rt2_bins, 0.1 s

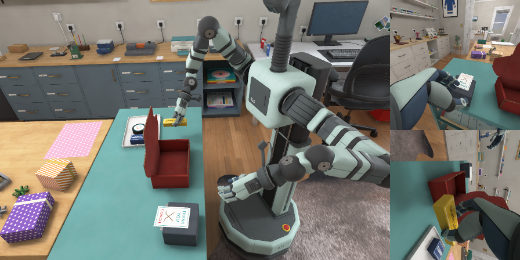R 463 -184 122, 52 -17 -84, 31 95 -1, 35, tips 12 14 105, 20 62 106, 5 62 105, -8 36 47. L 443 330 210, 28 -69 -67, -93 -37 0, 32, tips 12 -17 105, 18 -61 105, 3 -62 105, -10 -62 102. Base. Camera 679 749 788, -26 -75 -60, -94 35 -4

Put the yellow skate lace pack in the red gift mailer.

0 131 146 126 128 128 126 191 128 128 128 128 128 128 128 128 128 128 128 128 128 128 128 128 128 128 153 128 128 128 128 128 128 128 128 128 128 128 128 128 128 128
